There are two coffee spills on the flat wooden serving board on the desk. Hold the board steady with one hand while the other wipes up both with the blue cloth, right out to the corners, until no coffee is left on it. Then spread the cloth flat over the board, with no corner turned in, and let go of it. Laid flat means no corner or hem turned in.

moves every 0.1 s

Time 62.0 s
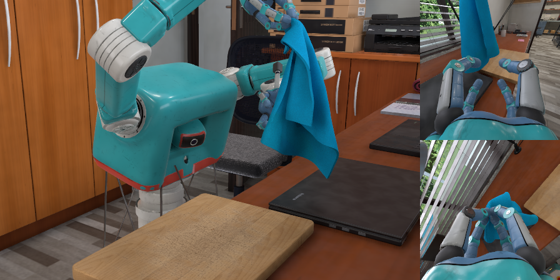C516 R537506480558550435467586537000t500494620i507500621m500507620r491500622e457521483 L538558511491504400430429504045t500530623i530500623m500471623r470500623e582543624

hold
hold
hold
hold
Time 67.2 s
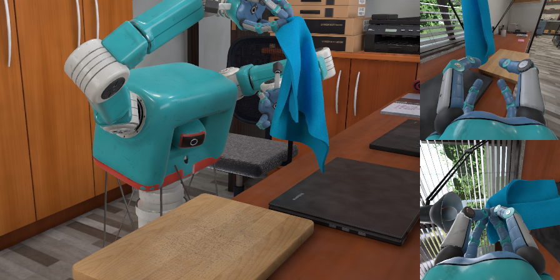C516 R535506480572518433540568561000t500494620i507500621m500506619r491500623e447530476 L538558511491504400430429504045t500530623i530500623m500471623r470500623e582543624

R498499501505504483500
R497499501505504485500
R498498501505503488500
R498498500504502490500m500464464
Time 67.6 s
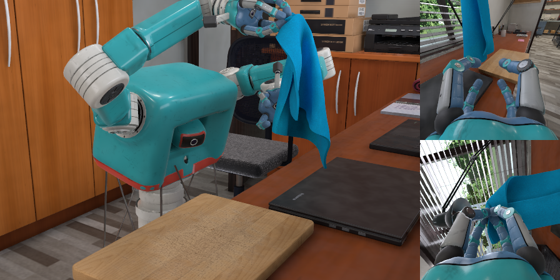C516 R534506480571509430555554564000t500494620i507500621m500506619r491500623e447532475 L538558511491504400430429504045t500530623i530500623m500471623r470500623e582543624

R499499501502502493500
R499498501501502495500
hold
hold
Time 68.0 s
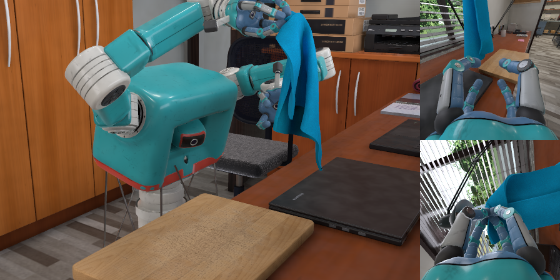C516 R534506480570507429559550563000t500494620i507500621m500506619r490500623e447533475 L538558511491504400430429504045t500530623i530500623m500471623r470500623e582543624

hold
hold
R499499500
hold
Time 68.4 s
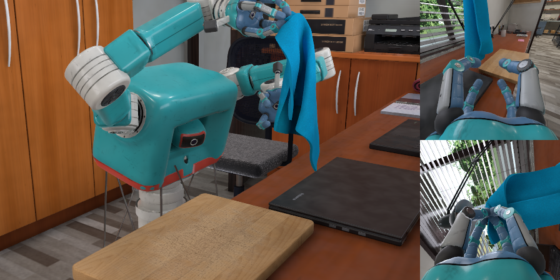C516 R534506480570507429559550563000t500494620i507500621m500506619r490500623e447533475 L538558511491504400430429504045t500530623i530500623m500471623r470500623e582543624

hold
R499498501
hold
hold
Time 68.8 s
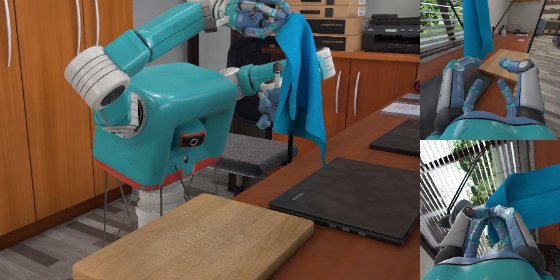C516 R534506480570507429559550563000t500494620i507500621m500506619r490500623e447533475 L538558511491504400430429504045t500530623i530500623m500471623r470500623e582543624

hold
hold
hold
hold
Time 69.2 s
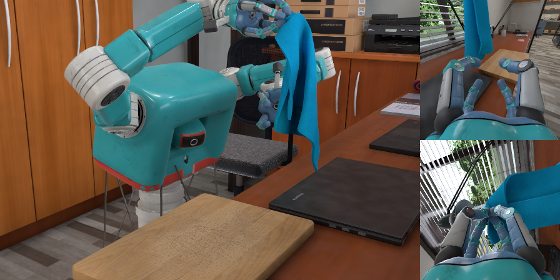C516 R534506480570507429559550563000t500494620i507500621m500506619r490500623e447533475 L538558511491504400430429504045t500530623i530500623m500471623r470500623e582543624

hold
hold
hold
hold
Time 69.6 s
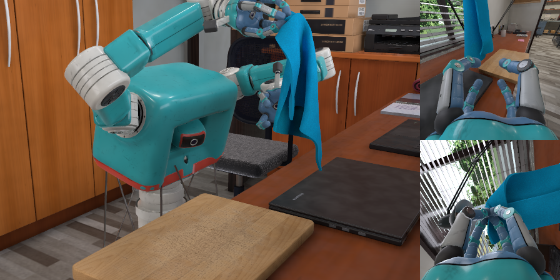C516 R534506480570507429559550563000t500494620i507500621m500506619r490500623e447533475 L538558511491504400430429504045t500530623i530500623m500471623r470500623e582543624

hold
hold
hold
hold
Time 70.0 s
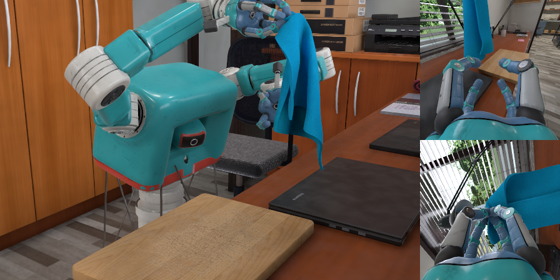C516 R534506480570507429559550563000t500494620i507500621m500506619r490500623e447533475 L538558511491504400430429504045t500530623i530500623m500471623r470500623e582543624

hold
hold
hold
hold
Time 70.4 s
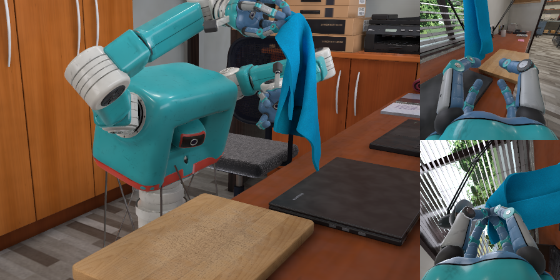C516 R534506480570507429559550563000t500494620i507500621m500506619r490500623e447533475 L538558511491504400430429504045t500530623i530500623m500471623r470500623e582543624

hold
hold
hold
hold
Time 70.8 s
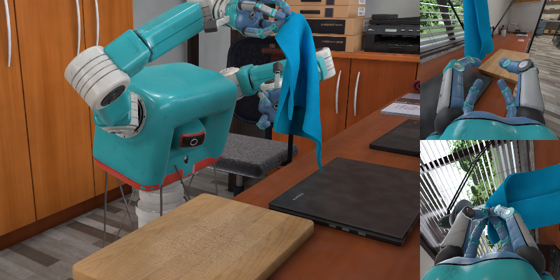C516 R534506480570507429559550563000t500494620i507500621m500506619r490500623e447533475 L538558511491504400430429504045t500530623i530500623m500471623r470500623e582543624

hold
hold
hold
hold
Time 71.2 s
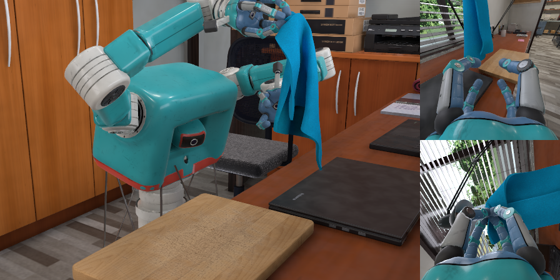C516 R534506480570507429559550563000t500494620i507500621m500506619r490500623e447533475 L538558511491504400430429504045t500530623i530500623m500471623r470500623e582543624

hold
hold
hold
hold
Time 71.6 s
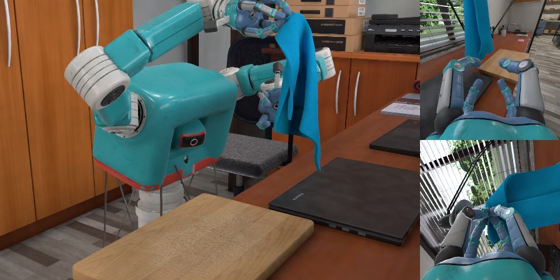C516 R534506480570507429559550563000t500494620i507500621m500506619r490500623e447533475 L538558511491504400430429504045t500530623i530500623m500471623r470500623e582543624

hold
L497496493t500507500i507500500m500493500r493500500
L495495484t500510500i510500500m500489500r490500500
L493493474499499499500
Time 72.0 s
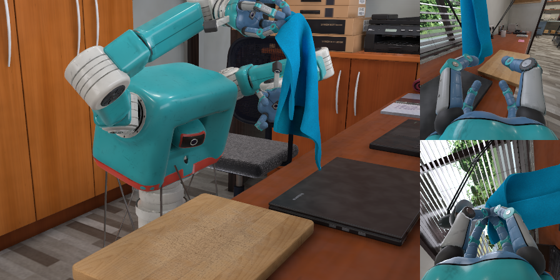C516 R534506480570507429559550563000t500494620i507500621m500506619r490500623e447533475 L537557506491504400430429504059t500537623i536500623m500464623r464500623e580543621

L494492468499498499500
L500493468500498500500m500498500
L508494472
L513496480500499500500
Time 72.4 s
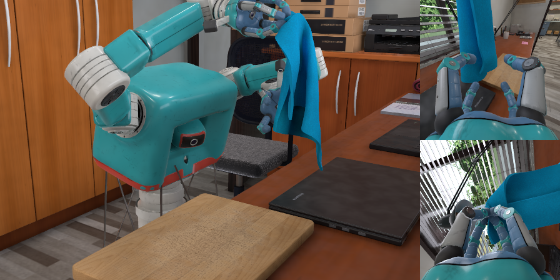C516 R534506480570507429559550563000t500494620i507500621m500506619r490500623e447533475 L539555493493503400429429502065t500540623i539500623m500461623r461500623e573543612

L514498487
L510498493
L506498496499499500500
L502498498
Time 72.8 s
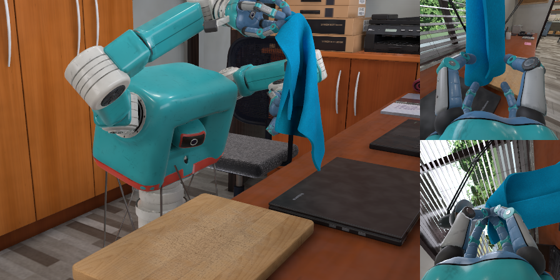C516 R534506480570507429559550563000t500494620i507500621m500506619r490500623e447533475 L543555490494503400429429502066t500540623i539500623m500461623r461500623e572544610

hold
hold
hold
hold
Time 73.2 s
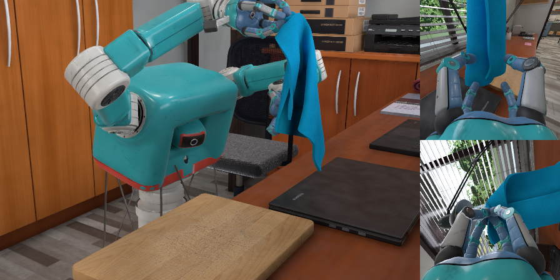C516 R534506480570507429559550563000t500494620i507500621m500506619r490500623e447533475 L543555490494503400429429502066t500540623i539500623m500461623r461500623e572544610

hold
hold
hold
hold
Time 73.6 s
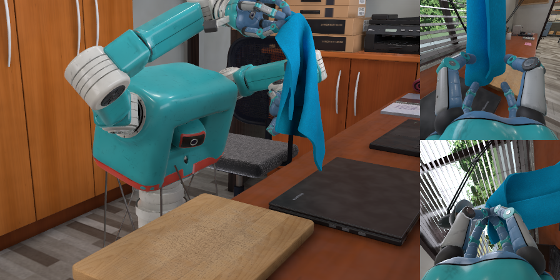C516 R534506480570507429559550563000t500494620i507500621m500506619r490500623e447533475 L543555490494503400429429502066t500540623i539500623m500461623r461500623e572544610

hold
hold
L500496501t500497500i496500500m500504500r504500500
L500493501t500489498i484500497m500516497r516500497
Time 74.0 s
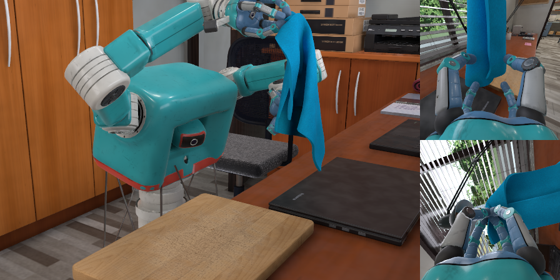C516 R534506480570507429559550563000t500494620i507500621m500506619r490500623e447533475 L543554490494503400429430502062t500538623i538500623m500462623r462500623e572544610

L499492500t500495500i495500500m500505500r505500500
L499494500t500493498i491500498m500509498r509500498
L499496500t500483495i478500492m500522492r522500492
L499496499t500473488i464500481m500536481r536500481
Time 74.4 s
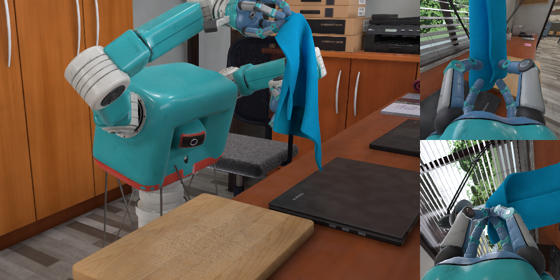C516 R534506480570507429559550563000t500494620i507500621m500506619r490500623e447533475 L543552489494503400429429502039t500527621i525500621m500475620r475500621e571542610

Lt500469482i461500472m500539472r539500472
L498498499t500479489i474500483m500526483r526500483
L498499499t500489496i486500494m500516493r516500492
L498499498t500488495i486500493m500516492r517500491
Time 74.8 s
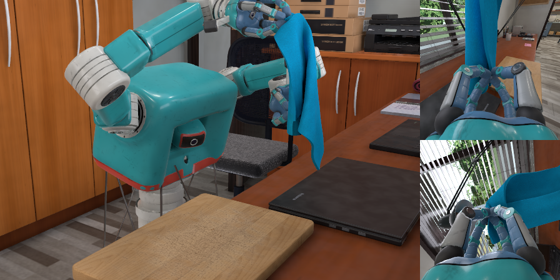C516 R534506480570507429559550563000t500494620i507500621m500506619r490500623e447533475 L543552489495503400429429502007t500512617i507500614m500492615r492500615e571542609

L498499498t500487494i485500491m500517490r517500489
L497499498t500485492i483500489m500519487r519500487
hold
L498499499t500486492i485500490m500517489r517500489
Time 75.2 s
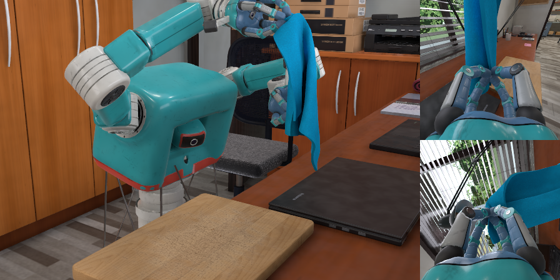C516 R534506480570507429559550563000t500494620i507500621m500506619r490500623e447533475 L542552488494503400429429502006t500512619i506500616m500493617r493500617e570542608

Lt500489494i488500493m500513492r513500492
Lt500492496i492500496m500509495r509500495
Lt500495499i496500499m500505498r505500498
Lt500497500i499500501m500502500r502500500
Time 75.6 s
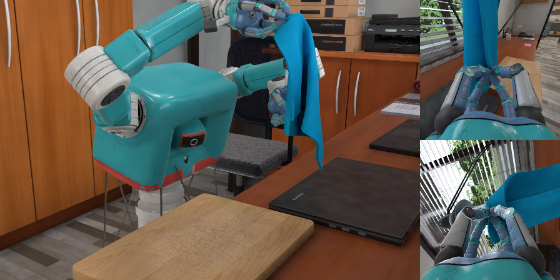C516 R534506480570507429559550563000t500494620i507500621m500506619r490500623e447533475 L542552487494503400429429502007t500513620i507500618m500492618r492500618e570543608

Lt500498500i502500502m500499501r499500501
Lt500499500i503500502m500498501r498500501
Lt500499500i504500502m500498502r497500502
Lt500501501i504500502m500497502r497500502
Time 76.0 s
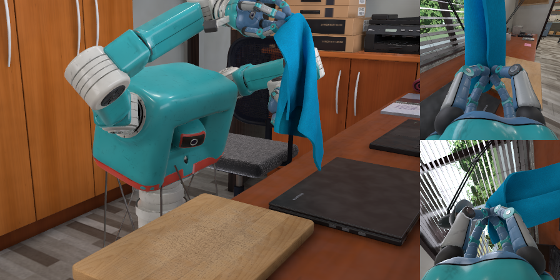C516 R534506480570507429559550563000t500494620i507500621m500506619r490500623e447533475 L542552487494503400429429502009t500512621i510500620m500490620r490500620e570543608

Lm500497502r497500502
Li503500502
Lr498500501
Lm500499501
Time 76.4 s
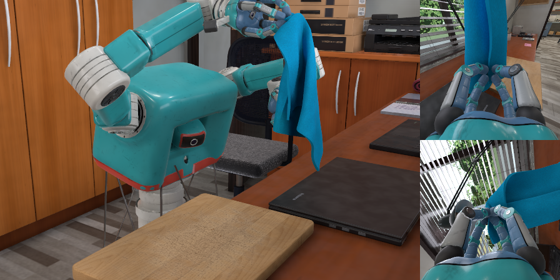C516 R534506480570507429559550563000t500494620i507500621m500506619r490500623e447533475 L542552487494503400429429502013t500514622i513500622m500487622r488500621e570543608

Lt500505501i506500501m500494501r493500502
Lm500494501
hold
hold
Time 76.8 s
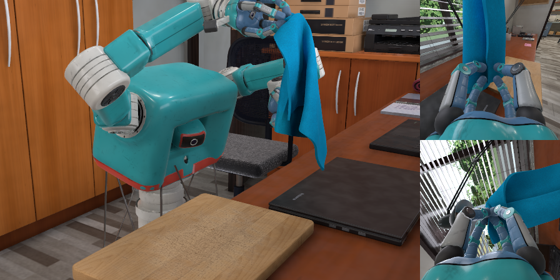C516 R534506480570507429559550563000t500494620i507500621m500506619r490500623e447533475 L542552487494503400429429502023t500518623i518500623m500482623r482500623e570543608

hold
hold
hold
hold
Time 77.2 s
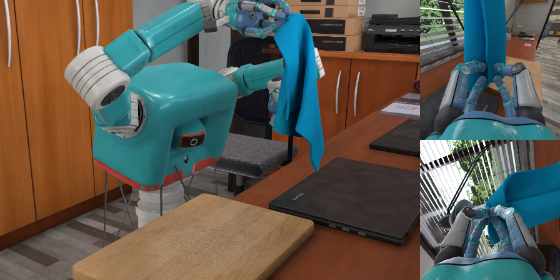C516 R534506480570507429559550563000t500494620i507500621m500506619r490500623e447533475 L542552487494503400429429502023t500518623i518500623m500481623r481500623e570543608

hold
hold
hold
hold
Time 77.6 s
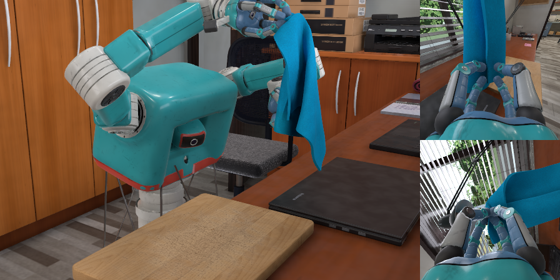C516 R534506480570507429559550563000t500494620i507500621m500506619r490500623e447533475 L542552487494503400429429502023t500518623i518500623m500481623r481500623e570543608

hold
hold
hold
Lt500502500i502500500m500498500r498500500
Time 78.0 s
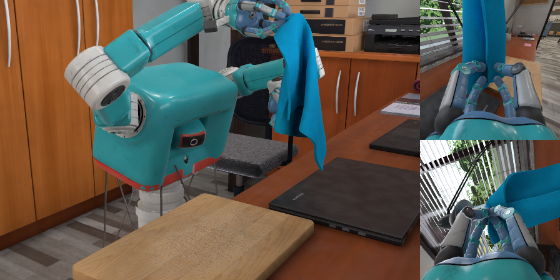C516 R534506480570507429559550563000t500494620i507500621m500506619r490500623e447533475 L542552487494503400429429502024t500518623i519500623m500481623r481500623e570543608

Lt500503500i503500500m500497500r497500500
hold
hold
hold
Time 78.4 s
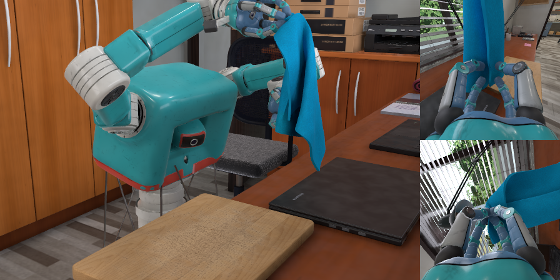C516 R534506480570507429559550563000t500494620i507500621m500506619r490500623e447533475 L542552487494503400429429502029t500521623i521500623m500479623r479500623e570543608

L499498501
L498498502
L497498501500503500500
L497499499501507500500
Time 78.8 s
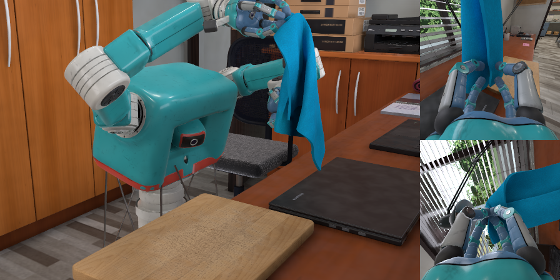C516 R534506480570507429559550563000t500494620i507500621m500506619r490500623e447533475 L541552488491503400429429504029t500521623i521500623m500479623r479500623e570543608

L497500497501511500500
L495500497500514500500
L495500497500512500500
L496499498500508500500
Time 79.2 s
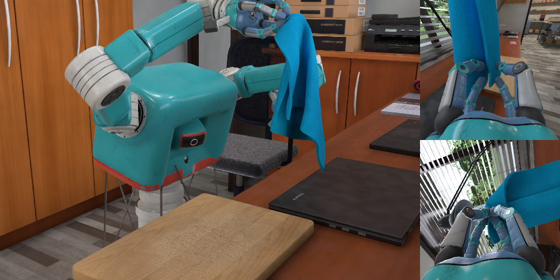C516 R535506480570507429559550563000t500494620i507500621m500506619r490500623e447533475 L540553486476504403431429515029t500521623i521500623m500479623r479500623e571547608

L497499500500504500500
hold
hold
hold
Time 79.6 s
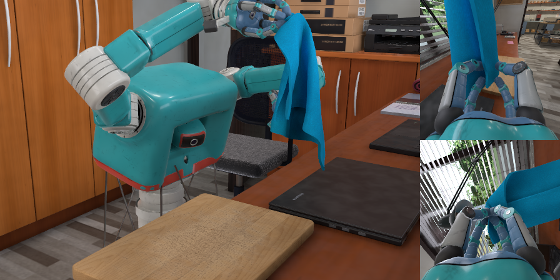C516 R534506480570507429559550563000t500494620i507500621m500506619r490500623e447533475 L539553486472504404431429517029t500521623i521500623m500479623r479500623e571548607

hold
hold
hold
hold
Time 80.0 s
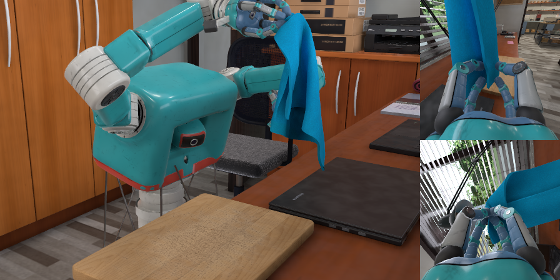C516 R534506480570507429559550563000t500494620i507500621m500506619r490500623e447533475 L539553486472504404431429517029t500521623i521500623m500479623r479500623e571548607

L499498500
hold
hold
hold
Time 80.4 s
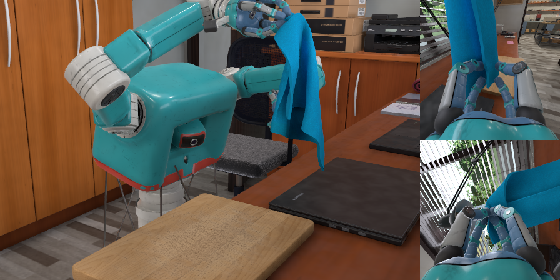C516 R534506480570507429559550563000t500494620i507500621m500506619r490500623e447533475 L539553486472504404431429517029t500521623i521500623m500479623r479500623e571548607

hold
hold
L497500499
L495501497t500496500i496500500m500504500r504500500
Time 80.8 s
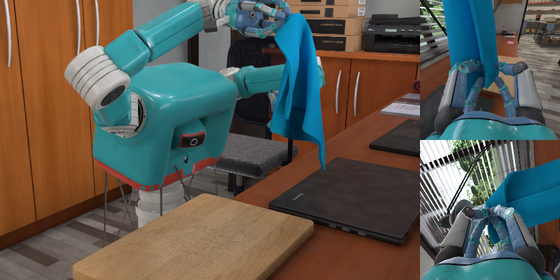C516 R534506480570507429559550563000t500494620i507500621m500506619r490500623e447533475 L538553485472504404431429517029t500521623i521500623m500479623r479500623e571548607

L496500497t500495500r505500500
Lt500495500i495500500m500505500r505500500
Lt500495500i495500500m500505500r506500500
Lt500495500i495500500m500505500r506500500
